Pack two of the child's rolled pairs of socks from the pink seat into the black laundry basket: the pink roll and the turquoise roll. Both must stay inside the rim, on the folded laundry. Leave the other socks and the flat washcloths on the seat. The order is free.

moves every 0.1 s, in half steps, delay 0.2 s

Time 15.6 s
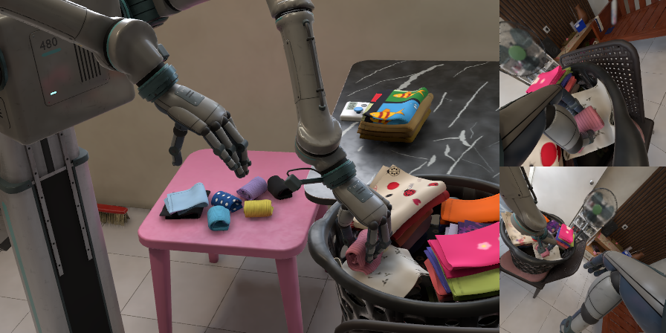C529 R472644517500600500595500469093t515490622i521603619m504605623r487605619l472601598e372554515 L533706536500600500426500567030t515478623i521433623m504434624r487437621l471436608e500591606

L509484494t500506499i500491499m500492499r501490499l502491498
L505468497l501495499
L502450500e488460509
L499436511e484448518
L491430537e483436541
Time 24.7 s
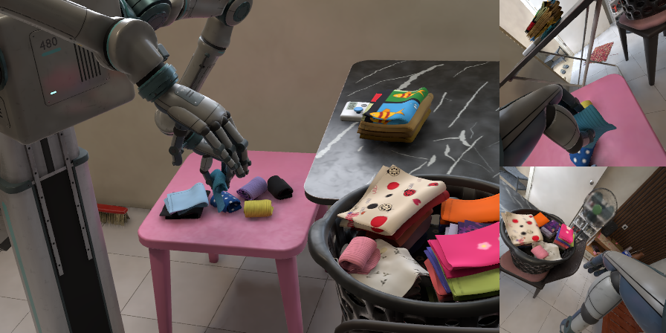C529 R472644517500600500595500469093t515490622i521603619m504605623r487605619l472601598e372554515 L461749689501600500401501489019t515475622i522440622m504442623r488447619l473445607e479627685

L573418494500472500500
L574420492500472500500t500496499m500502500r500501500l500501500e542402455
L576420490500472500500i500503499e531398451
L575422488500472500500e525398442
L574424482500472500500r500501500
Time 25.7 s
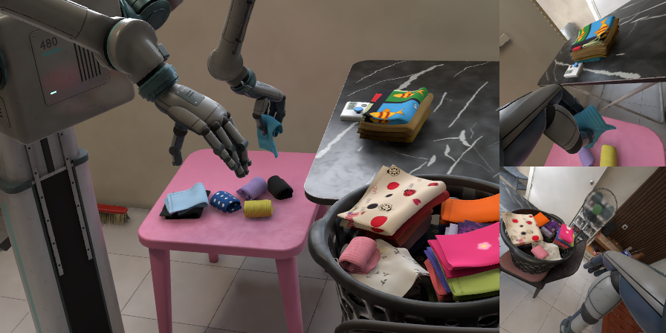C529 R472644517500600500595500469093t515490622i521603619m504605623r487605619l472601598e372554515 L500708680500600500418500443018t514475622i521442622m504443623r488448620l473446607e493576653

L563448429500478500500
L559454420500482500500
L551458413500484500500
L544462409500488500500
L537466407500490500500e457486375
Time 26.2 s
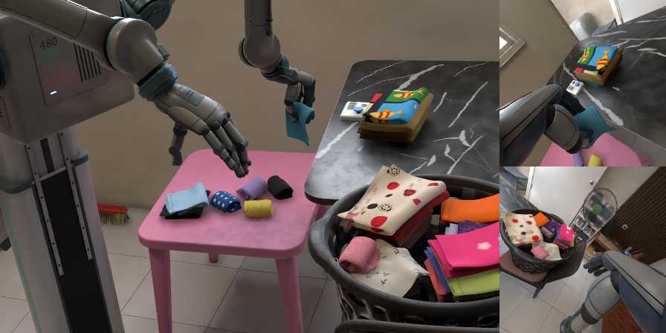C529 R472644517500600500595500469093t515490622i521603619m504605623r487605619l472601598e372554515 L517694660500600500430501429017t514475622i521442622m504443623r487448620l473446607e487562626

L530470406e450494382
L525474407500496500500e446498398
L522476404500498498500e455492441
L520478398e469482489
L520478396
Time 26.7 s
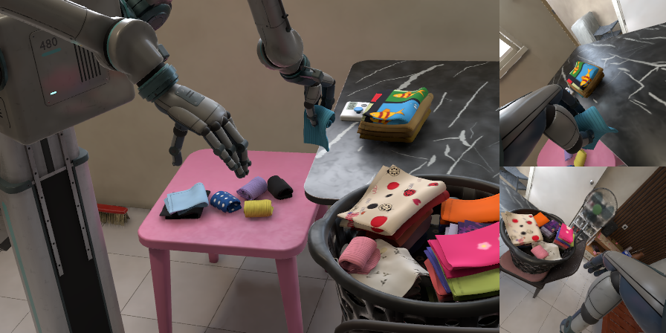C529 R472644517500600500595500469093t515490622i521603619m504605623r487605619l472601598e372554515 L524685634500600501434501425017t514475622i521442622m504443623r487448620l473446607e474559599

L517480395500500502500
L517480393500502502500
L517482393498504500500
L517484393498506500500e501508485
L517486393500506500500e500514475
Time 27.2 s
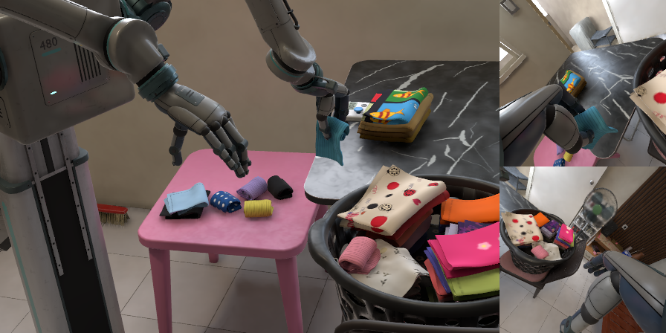C529 R472644517500600500595500469093t515490622i521603619m504605623r487605619l472601598e372554515 L529680605501600501434501425017t514475622i521442622m504443623r487448620l473446607e472557601

L517488393500506500500e504520472
L518492390500506500500e507524469
L519496392498506500500e508530465
L518498390498506499500
L518502389500508498500
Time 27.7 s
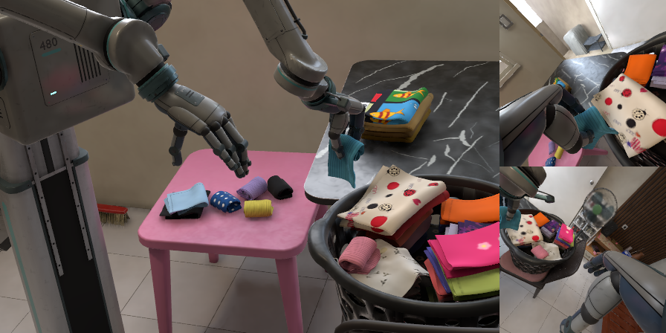C529 R472644517500600500595500469093t515490622i521603619m504605623r487605619l472601598e372554515 L533676575500600501430501429017t514475622i521442622m504443623r487448620l473446607e473563593

L517508393500508500500
L521514394498510500500
L528522394498510499500
L539536408500512498500e516584455
L552552427500516500500e520594464
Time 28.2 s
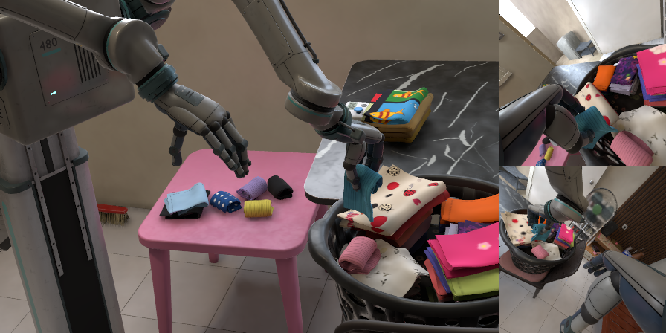C529 R472644517500600500595500469093t515490622i521603619m504605623r487605619l472601598e372554515 L537678546500600500425500434017t514475622i521442622m504443623r487448620l473446607e476578581

L557564457498516500500
L557570488498514499500
L537568501498512499500
L509562496500510498500
L486552487
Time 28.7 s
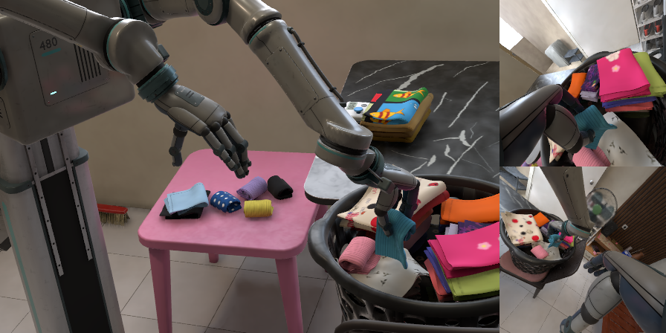C529 R472644517500600500595500469093t515490622i521603619m504605623r487605619l472601598e372554515 L550694533500600500417500444017t515475622i521441622m504443623r487448620l473446607e482601576

L475540481
L475530483
L481522488
L488514493
hold
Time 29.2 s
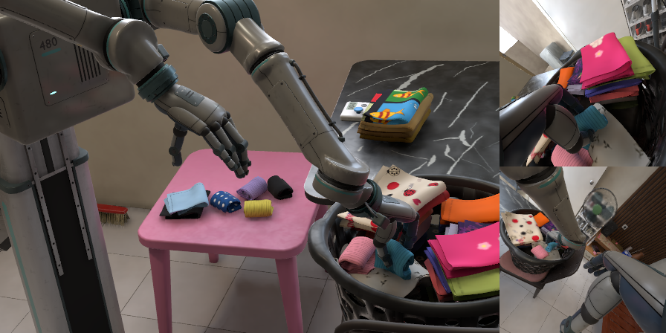C529 R472644517500600500595500469093t515490622i521603619m504605623r487605619l472601598e372554515 L546706529500600500415500447017t516474622i521441622m504443623r487448620l473446607e480609574

hold
hold
L505500503
L510500506t500499500i500498501m500497501r500496501l499496501
L513500509t499506500i500488502m500487501r499483502l497484501
L513496509t499512500i500480501m500480500r500474501l499473500
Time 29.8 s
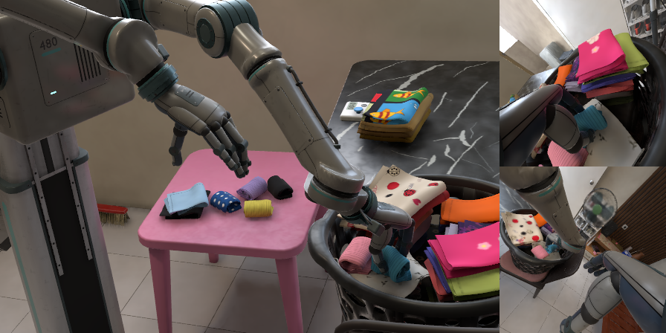C529 R472644517500600500595500469093t515490622i521603619m504605623r487605619l472601598e372554515 L545707529500600500415500447017t516475622i521441622m504443623r487448620l473446607e481609574

L510486506t500512499i500481500r500473499l500476498
L505472503i500487500m500487499r501485498
L502450501i500494499m500492499r500493498l501493498
L500432502r500498499e491440504
L495414505
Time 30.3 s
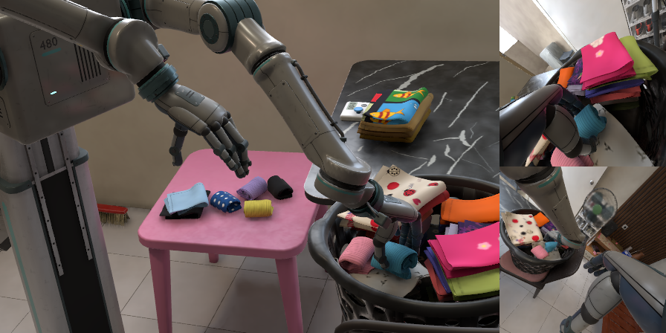C529 R472644517500600500595500469093t515490622i521603619m504605623r487605619l472601598e372554515 L548703531500600500415500447053t515487622i521418624m504420623r487418620l472418606e482604575

L488402509500500500500
L478402520
L466412531
L460424537e466412529
L458440539
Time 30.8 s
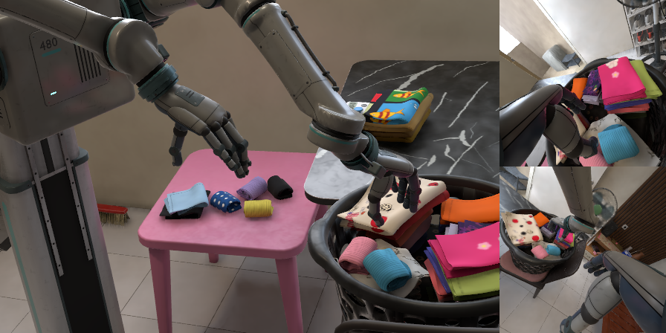C529 R472644517500600500595500469093t515490622i521603619m504605623r487605619l472601598e372554515 L544679534501600499415500447056t515488622i521417623m504417623r487417619l472415606e477580580

L463456534
L471472526
L485488514
hold
L500500500
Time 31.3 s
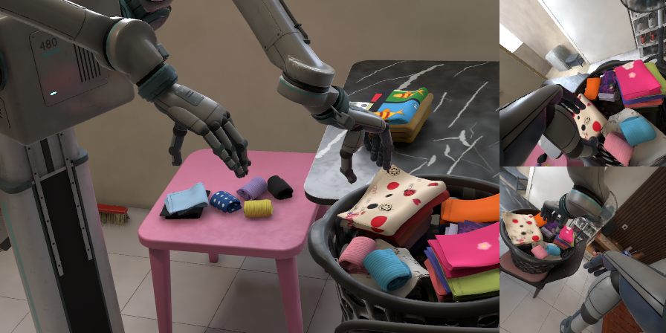C529 R472643517500600500595500469093t515490622i521603619m504605623r487605619l472601598e372555515 L535666542501600499415501447056t515488622i521417623m504417623r487417619l472415606e471567586

hold
hold
hold
hold
hold
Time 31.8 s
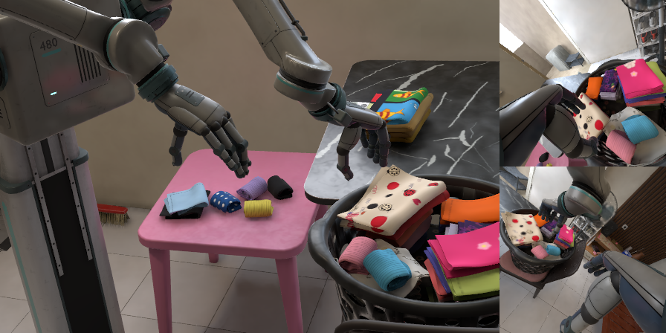C529 R472644517500600500595500469093t515490622i521603619m504605623r487605619l472601598e372554515 L535666543501600500415500447056t515488622i521417623m504417623r487417619l472415606e471567586

hold
hold
hold
hold
hold
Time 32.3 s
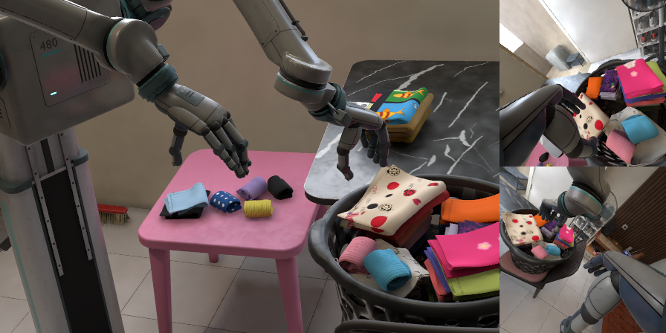C529 R472644517500600500595500469093t515490622i521603619m504605623r487605619l472601598e372554515 L535666543501600500415500447056t515488622i521417623m504417623r487417619l472415606e471567586

done
